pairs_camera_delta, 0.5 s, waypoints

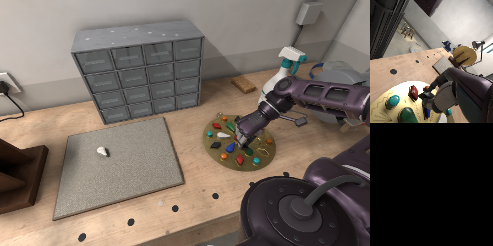R 184 69 576, -13 71 69, -88 24 -41, 8, tips 13 24 104, 14 52 106, 6 38 52, -9 35 47, -18 35 43. Base. Head -43 46. Camera 1407, 0 -69 -72

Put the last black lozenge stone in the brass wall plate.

position x=+81 y=+7 z=+20 rotation rx=+1.5 ry=+7.6 rz=-2.3 grip=-8 thumb thumb_x=+4 thumb_y=+15 thumb_z=-5 index index_x=+1 index_y=-16 index_z=-6 middle middle_x=+0 middle_y=+0 middle_z=+0 ring ring_x=+0 ring_y=+1 ring_z=-1 little little_x=+0 little_y=+0 little_z=+0 | base forward=+0 left=+0 turn_left=+0.0 | head pan=+0.1 tilt=+0.0
